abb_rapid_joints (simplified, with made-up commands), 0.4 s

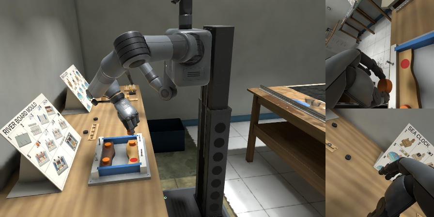R joints 2 -8 35 141 14 -107 -29, 373 -403 195, 0 0 -100, 100 0 0, 96, tips 17 -13 122, 29 106 123, 6 107 125, -18 107 121. L joints 84 62 -106 109 -78 93 -2, 337 194 137, -20 -14 -97, 56 -83 1, 14, tips 16 -25 124, 25 -65 125, 6 -45 64, -14 -43 57. Torso joints 721. Base. Camera 327 1125 590, -13 -92 -36, -99 15 -2
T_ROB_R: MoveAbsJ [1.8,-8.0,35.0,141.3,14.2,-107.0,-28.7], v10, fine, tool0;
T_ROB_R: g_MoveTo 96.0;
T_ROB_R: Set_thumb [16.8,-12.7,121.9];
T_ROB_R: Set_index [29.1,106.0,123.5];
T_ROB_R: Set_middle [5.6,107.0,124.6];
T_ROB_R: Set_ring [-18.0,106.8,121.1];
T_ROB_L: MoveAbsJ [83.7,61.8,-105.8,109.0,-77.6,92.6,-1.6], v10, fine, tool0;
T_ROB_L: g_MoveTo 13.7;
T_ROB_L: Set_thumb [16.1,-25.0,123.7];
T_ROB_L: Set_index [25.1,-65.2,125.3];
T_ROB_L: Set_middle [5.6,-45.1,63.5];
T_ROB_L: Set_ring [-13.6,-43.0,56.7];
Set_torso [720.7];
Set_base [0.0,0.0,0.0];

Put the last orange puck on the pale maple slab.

T_ROB_R: MoveAbsJ [1.6,-8.2,35.0,140.9,14.1,-106.4,-28.9], v10, fine, tool0;
T_ROB_L: MoveAbsJ [81.9,67.7,-112.0,109.9,-91.0,89.7,-16.8], v300, fine, tool0;
T_ROB_L: g_MoveTo 0.0;
T_ROB_L: Set_thumb [18.2,-36.1,121.6];
T_ROB_L: Set_index [24.1,-53.8,122.1];
T_ROB_L: Set_ring [-13.4,-42.4,57.0];
Set_torso [723.2];
Set_base [-0.2,0.0,0.0];
